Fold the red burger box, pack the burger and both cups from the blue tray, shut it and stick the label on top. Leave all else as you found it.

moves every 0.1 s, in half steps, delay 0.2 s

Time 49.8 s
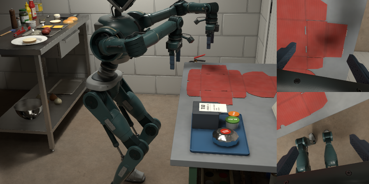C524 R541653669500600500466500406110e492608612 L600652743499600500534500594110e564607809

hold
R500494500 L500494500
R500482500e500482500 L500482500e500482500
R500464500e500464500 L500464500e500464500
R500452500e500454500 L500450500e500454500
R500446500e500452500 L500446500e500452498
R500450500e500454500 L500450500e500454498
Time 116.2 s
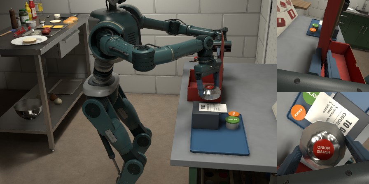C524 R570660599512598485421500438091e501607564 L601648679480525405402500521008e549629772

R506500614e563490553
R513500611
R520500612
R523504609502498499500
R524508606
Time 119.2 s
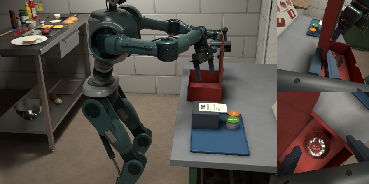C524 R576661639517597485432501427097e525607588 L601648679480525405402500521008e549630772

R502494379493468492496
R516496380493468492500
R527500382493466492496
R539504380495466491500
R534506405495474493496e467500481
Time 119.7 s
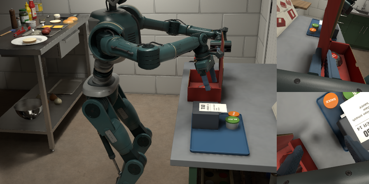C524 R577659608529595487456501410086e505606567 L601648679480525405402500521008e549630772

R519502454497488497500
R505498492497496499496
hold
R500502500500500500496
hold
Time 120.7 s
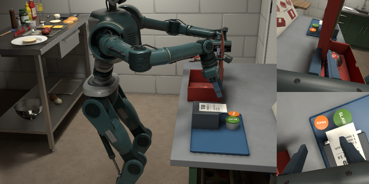C524 R582660592534593490471500404066e497607562 L601648679480525405402500521008e549630772

R536504460507564506500
R541504456507570506500
R539506457505570507500
R540506459505572507500
R535506469504570505500
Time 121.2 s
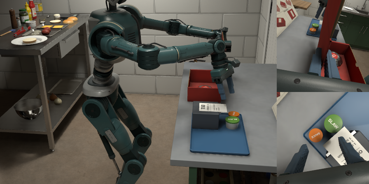C524 R590660584523595480431502428065e505607567 L601648679480525405402500521008e549630772

R529508487503568503500
R521512511503566503500
R514518537505562502500
R509520557504560500500
R505522567504560500500
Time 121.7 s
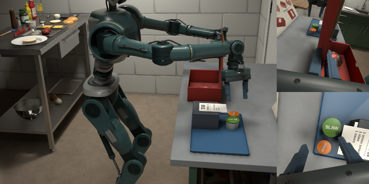C524 R598663581504597476402500483065e520608581 L601648679480525405402500521008e549630772

R502518555503546501500
R502510527500524500500
hold
hold
hold
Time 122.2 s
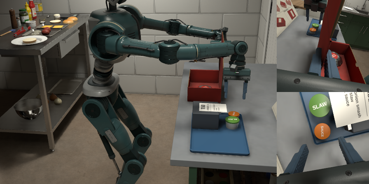C524 R598667593495597478402500521065e527610591 L601648679480525405402500521008e549629772

hold
R496534491
R495568481
R494580479
R498570484
R498554490
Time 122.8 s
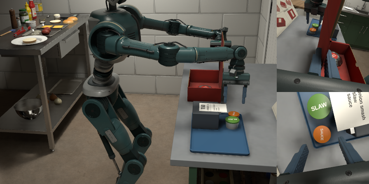C524 R598673590495597478402500521065e527614590 L601648679480525405402500521008e549630772

R499536492
R500518496
hold
hold
R500500500500500500497
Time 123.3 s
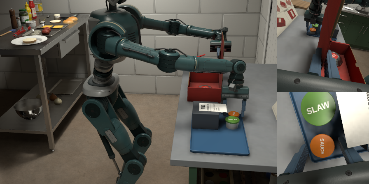C524 R597686587495597478402500521065e526619591 L601648679480525405402500521008e549630772

hold
hold
R500500500500500500497
hold
R500500500500500500497
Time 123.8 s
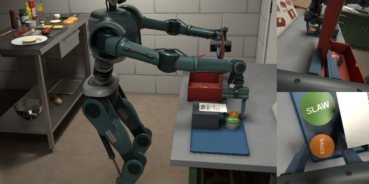C524 R597686588495597478402500520059e526619591 L601648679480525405402500521008e549630772

hold
R502500499500500500497
hold
R501502502500500500497
hold
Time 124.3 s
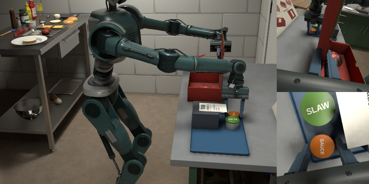C524 R597686587495597478402500521053e526619591 L601648679480525405402500521008e549630772

R500502500500500500497
hold
R500500500500500500497
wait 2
R502496499
R501482504
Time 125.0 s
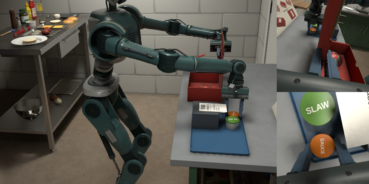C524 R597686588495597478402500521047e526619591 L601648679480525405402500521008e549630772

R504462509
R504438516
R505426518
R502448512
hold
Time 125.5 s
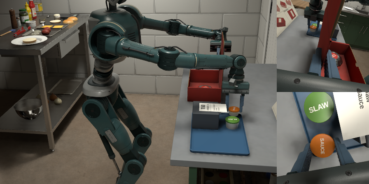C524 R598679589495597478402500520047e526616590 L601648679480525405402500521008e549630772

R500500500
hold
R500496496500494500500
R502478471500466500500
R504458449500438500500
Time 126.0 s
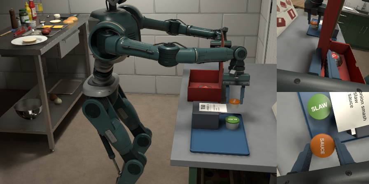C524 R598672591495597478402500520047e526613590 L601648679480525405402500521008e549630772

R496450450500428500500
R482458470500432500500
R461470504500444500500
R443482535500454500500
R426492559500460500500
